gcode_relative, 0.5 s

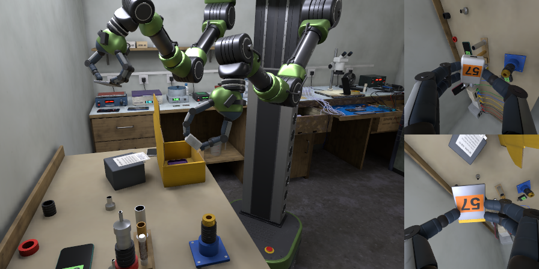R 766 -217 359, 31 5 -95, -32 95 -6, 38, tips 0 -27 129, 12 28 131, -12 28 131. L 769 93 251, 60 -40 -70, -30 70 -65, 35, tips 0 26 145, 12 -25 146, -12 -26 146. Base. Camera 1290 437 485, -80 -50 -34, -53 85 0

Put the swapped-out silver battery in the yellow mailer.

T1 G91 G1 X-0.2 Y-1.9 Z0.1 A0.1 B0.0 C0.0 S23.3
T2 G91 G1 X-0.1 Y-1.7 Z0.2 A0.0 B0.0 C0.0 S19.9
M100 (base) 5.3 47.0 -5.6
